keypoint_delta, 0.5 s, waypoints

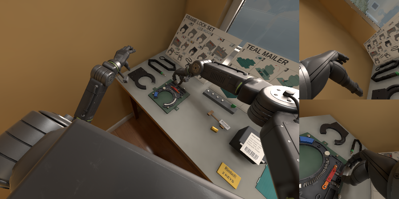R 175 522 468, 0 100 -1, -57 1 82, 27, tips 13 19 104, 19 58 105, 5 58 105, -9 36 47, -18 35 43. L -96 371 483, 28 71 64, -28 70 -65, 81, tips 13 10 103, 18 -89 104, 3 -90 105, -11 -90 102, -24 -88 86. Base. Camera 1368, 0 84 54, 100 0 0

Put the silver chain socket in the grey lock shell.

R482520521494500514507499488t502518495i500490498m500492497r500500500l500500500 L500500500500500500500500500t500500500 B500500500
